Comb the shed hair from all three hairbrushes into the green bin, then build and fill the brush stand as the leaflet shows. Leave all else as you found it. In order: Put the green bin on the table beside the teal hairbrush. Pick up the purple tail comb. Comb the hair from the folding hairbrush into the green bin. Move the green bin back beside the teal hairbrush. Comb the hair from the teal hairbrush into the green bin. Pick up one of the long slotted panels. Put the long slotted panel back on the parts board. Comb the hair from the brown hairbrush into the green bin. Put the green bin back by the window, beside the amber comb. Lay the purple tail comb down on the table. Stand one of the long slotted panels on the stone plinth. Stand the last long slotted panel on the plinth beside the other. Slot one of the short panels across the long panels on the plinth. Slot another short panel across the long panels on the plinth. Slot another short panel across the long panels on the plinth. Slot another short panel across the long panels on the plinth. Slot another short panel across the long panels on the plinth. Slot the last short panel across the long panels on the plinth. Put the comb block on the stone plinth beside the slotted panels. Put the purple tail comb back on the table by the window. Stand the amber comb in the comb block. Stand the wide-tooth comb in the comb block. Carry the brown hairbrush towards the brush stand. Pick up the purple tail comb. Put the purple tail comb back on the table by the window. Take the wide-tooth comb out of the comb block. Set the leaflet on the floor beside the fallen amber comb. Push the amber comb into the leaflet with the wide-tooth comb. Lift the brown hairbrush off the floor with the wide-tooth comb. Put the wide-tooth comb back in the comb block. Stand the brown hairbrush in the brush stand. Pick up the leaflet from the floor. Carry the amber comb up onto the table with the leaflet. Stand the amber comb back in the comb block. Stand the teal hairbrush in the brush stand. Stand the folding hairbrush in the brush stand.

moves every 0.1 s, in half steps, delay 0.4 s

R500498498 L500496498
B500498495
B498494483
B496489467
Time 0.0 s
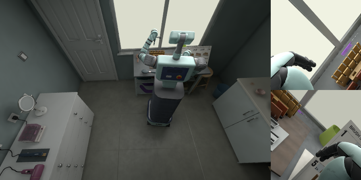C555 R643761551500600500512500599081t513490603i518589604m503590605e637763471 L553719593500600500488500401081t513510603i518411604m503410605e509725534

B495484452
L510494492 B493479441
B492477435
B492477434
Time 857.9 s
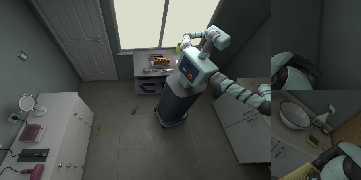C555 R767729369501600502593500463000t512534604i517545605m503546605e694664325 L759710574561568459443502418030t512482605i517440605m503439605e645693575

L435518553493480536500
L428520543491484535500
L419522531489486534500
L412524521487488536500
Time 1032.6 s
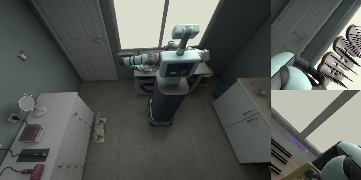C555 R602749594500600509510492599000t512533604i518544605m504545605e663713527 L499744553538502593592511462003t511472604i517455605m501457604e459699479

R502498498500502502500
hold
R502498498500502502500
R504500498500504502500
R504500498500504502500t502510497
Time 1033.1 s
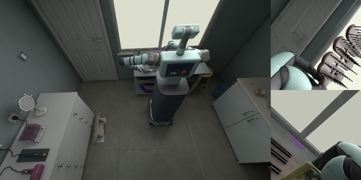C555 R602749593500600509510492599000t512533604i518544605m504545605e663713527 L499744553538502593592511462003t511472604i517455605m501457604e459699479

R502502498500504502500
R502504498
R502506498500502500500
R502508496
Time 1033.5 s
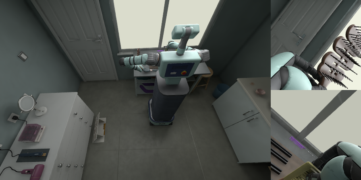C555 R602750593499600508513492599000t512533604i518544605m504545605e663714526 L499744553538502593592511462003t511472604i517455605m501457604e459699479

R502510496
R502510498
R502508498
R502506498
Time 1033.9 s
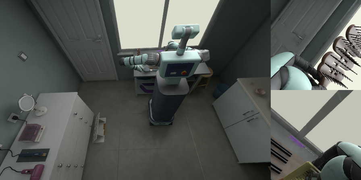C555 R602751594498600508515492599000t513533604i518544605m504545605e663715526 L499744553538502593592511462003t511472604i517455605m501457604e459699479

R502502498
hold
R502498498
hold
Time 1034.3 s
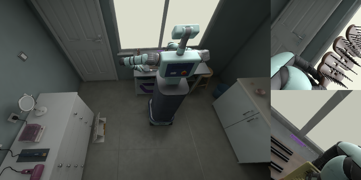C555 R602754593498600508515492599000t513533604i518544605m504546605e662716526 L499744553538502593592511462003t511472604i517455605m501457604e459699479

hold
R502502496
R502510496
R500518496
R500524496502500502500
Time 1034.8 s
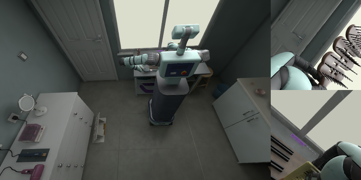C555 R602755594499600508515492599000t513533604i518544605m504546605e662716525 L499744553538502593592511462003t511472604i517455605m501457604e459699479

R502522498
R504518498
R504512498
R502506496
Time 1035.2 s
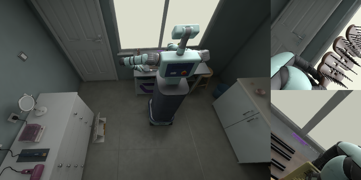C555 R602758593498600508515492599000t513533604i518544605m504546605e662717525 L499744553538502593592511462003t511472604i517455605m501457604e459699479

hold
hold
hold
Rt501505498i500496498m500499499 L510496502502504502500
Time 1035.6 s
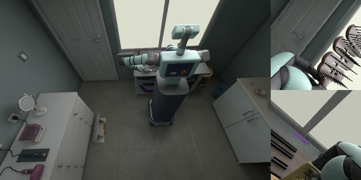C555 R602762593498600509515492598000t513533604i518544605m504546605e662719524 L499744553538502593592511462003t511472604i517455605m501457604e459699479

Rt500501500i500499500m500499500 L522494506504510502500
Rt500499500i500501500m500501500 L536492512504520504500
Rt500498500i500502500m500502500 L548490518506526506500
Rt500498500i500502500m500503500 L556490523508530504500
Rt500497500i500503500m500503500 L560492525506534504500
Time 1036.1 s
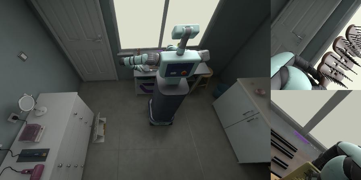C555 R602763593498600509515492598000t513533604i518545605m504546605e662719524 L500744554539502592591512461003t511472604i517455605m501457604e460699479

Rt500492500i500509500m500508500 L562496527504534504500
Rt500488500i500513500m500512500 L562500527502534504500
L564502527500536502500
R502494498 L566504527498536502500
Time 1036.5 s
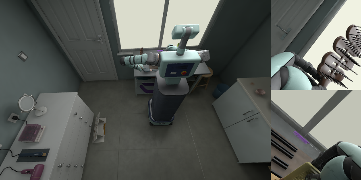C555 R602763593498600509515492598004t512531605i518547606m504548605e662719524 L510743558555499584583517446003t511472604i517455605m501457604e461699484

R502488498 L566506529496534502500e524496548
R502478496e504488508 L566506529496534500500e528494552
R504464494m499500500 L566504529498536502500
R504450494 L566504529498536502500
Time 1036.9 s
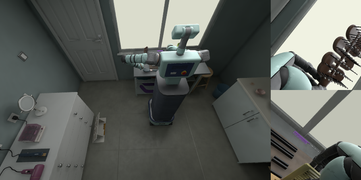C555 R602763593498600509515492598025t512521605i518558606m504559605e662719524 L524743564574499567566520427003t511472604i517455605m501457604e464699492

R508434490 L566506529498534502500
R516420488 L566506527498534502500
R532416486 L566504527496534502500
R550420484e540474502 L564506529496534502500t500480492i499509496
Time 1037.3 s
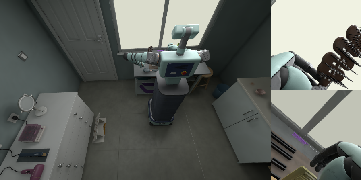C555 R602758593498600509515491598029t512519605i518560606m504561605e663717525 L539745570589500545544519412003t511472604i517455605m501457604e470699502

R570432479500502498500e556476495 L556510525498528502500
R584446475500506500500 L544514516498520502500
R596464471498508500500 L526516508500512502500t501480493i500508497
R602478469498510500500 L512514502500506502500
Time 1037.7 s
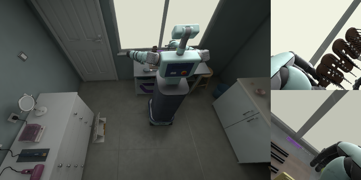C555 R606743591498600509515491598030t512518605i518560606m503561605e667714526 L554747575598501520519518403003t510472604i517455605m501457604e479700513

R606484467500512498500 L504510498
R608488467500514498500
R610490467498514500500 L500498498
R608490467498512500500
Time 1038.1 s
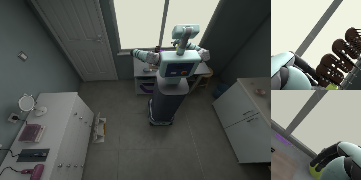C555 R623731586498600509518491598030t512518605i518560606m503561605e682710521 L563751579600502503503517401002t510472604i516456605m501457604e488702520

R602490469498512500500
R594490471498510498500
R570492479500508498500
R544494484500506498500
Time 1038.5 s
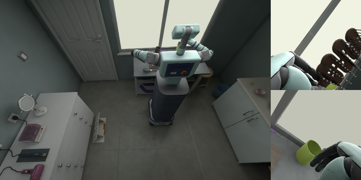C555 R646729579499600510527491596030t512518605i518560606m503561605e699708510 L564753579600502502502516401002t510471605i516455605m501457604e490703520

R520494492
Lt502480492
hold
hold
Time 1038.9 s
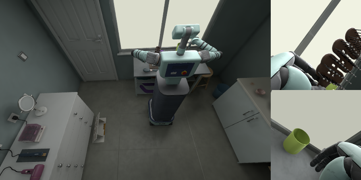C555 R666727574500600510534491594030t512518605i518560606m503561605e711702497 L564753579600503502502516401002t510471605i516455605m501457604e490703520

hold
R500498496
hold
L498498498502500498500
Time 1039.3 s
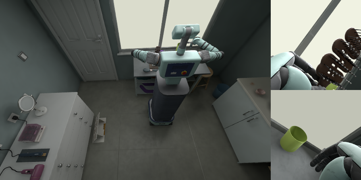C555 R669727573500600509535491593030t512518605i518560606m503561605e712701495 L564753580600503502502516401002t510471604i516455605m501457604e490703520

hold
L500498498502500496500
L502500498502500496500
L500502496502502496500
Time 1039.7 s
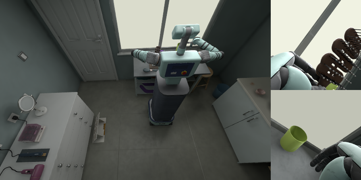C555 R669727573500600509535491593030t512518605i518560606m503561605e712701495 L564753580600503502502516401002t510471604i516455605m501457604e490703520

L500502496502502496500
L500504498502500496500
L500506498
L500508498
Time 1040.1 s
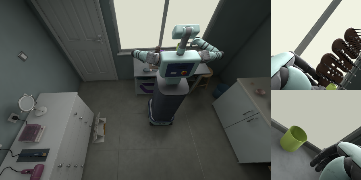C555 R669727573500600509535491593030t512518605i518560606m503561605e712701495 L564753580600500502502518402002t510471604i516455605m501457604e491705520

L498510498
L498510498
L500508498
L500504498
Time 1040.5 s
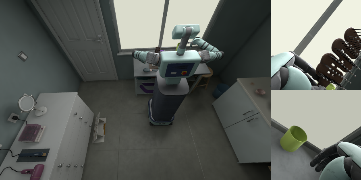C555 R669727573500600509535491593030t512518605i518560606m503561605e712701495 L564755579600498501502519402002t510471604i516455605m501457604e492708519

L500500498
hold
hold
L498506498
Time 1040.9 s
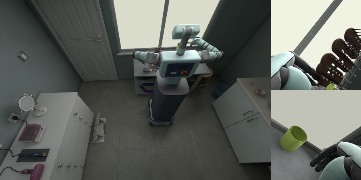C555 R669727573500600509535491593030t512518605i518560606m503561605e712701495 L564758580600497501502519402002t510471604i516455605m501457604e494710519

L498514498
L500526498502500500500
L500536498
L500538498
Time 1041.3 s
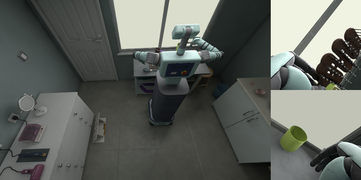C555 R669727573500600509535491593030t512518605i518560606m503561605e712701495 L564758580600498501502519402002t510471604i516455605m501457604e494710519

L500536498502500500500
L500528498
L500522498
L500514498t503481492
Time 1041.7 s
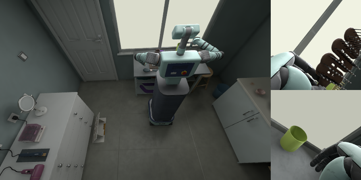C555 R669727573500600509535491593030t512518605i518560606m503561605e712701495 L564765580600497501502520402002t510471604i516455605m501457604e498716518

L498508498
hold
L500498498
hold
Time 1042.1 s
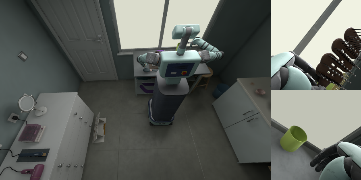C555 R669727573500600509535491593030t512518605i518560606m503561605e712701495 L564772580600497501501521402002t510471604i516455605m501457604e505722516

hold
R498496498498496500500 Lt501485495i500507497m503508496
R496496500498492500500 Lt500495499i500502499m501502499
R492496502496488498500 Lt500501500i500499500m499500500
R490496502492482496500 Lt500501500m498499500
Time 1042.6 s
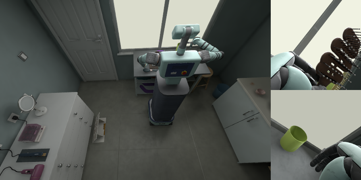C555 R669727573500600509535491593030t512518605i518560606m503561605e712701495 L564773580600497501501521402002t511471604i516455605m501458604e507724516

R488494502492478496500 Lt500501499i500498500m499498499
R490494502492476496500 Lt500502500i500498500m499498500
R488494502490476496500 Lt500505500i500493500m499493500
R488496502490476496500 Lt501510500i500488500m500486500
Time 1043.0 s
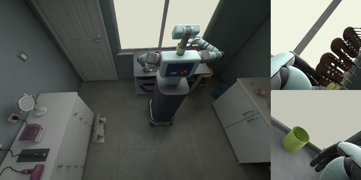C555 R668727573501600507530493595030t512518605i518560606m503561605e712701495 L564773580600497501502521402005t511473605i516454605m502457605e507724516

R488496504490476496500 Lt501512500i501486500m501484500
R488494504490476496500 Lt501508500m502487500
R488496502492476496500 Lt501503500m502493501
R488496502492476496500 Li501498500
